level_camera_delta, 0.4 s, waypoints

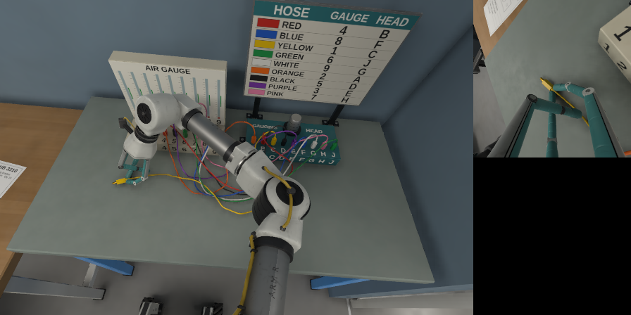R -301 676 339, -47 86 -19, 80 51 31, 35, tips 0 53 154, 8 5 200, -7 4 201. Base. Camera 692, 5 84 54, 100 -6 0

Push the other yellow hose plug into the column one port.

R498460511512484476485t500500500i489499497m511499496 B500500500
